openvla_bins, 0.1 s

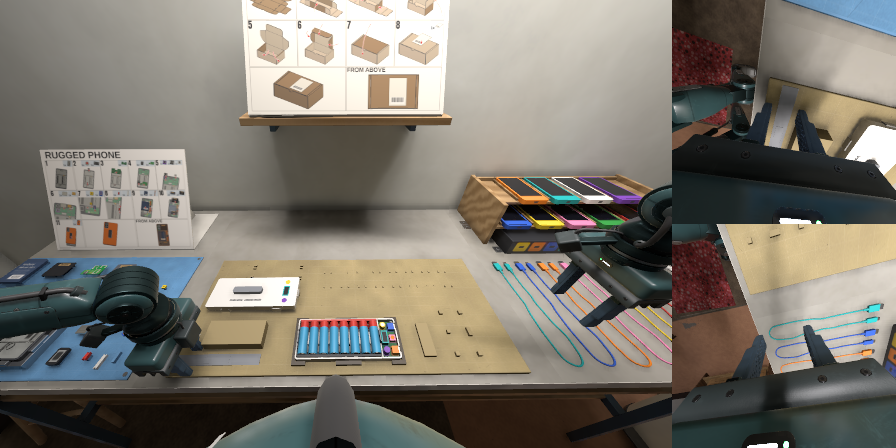R 424 141 398, 0 79 61, -1 -61 79, 53. L -284 262 438, 1 79 61, -2 -61 79, 34. Base. Head 0 38. Camera 495, 0 -79 -61

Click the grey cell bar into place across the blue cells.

128 128 128 128 128 128 123 128 128 128 128 128 128 19 128 128 128 128 128
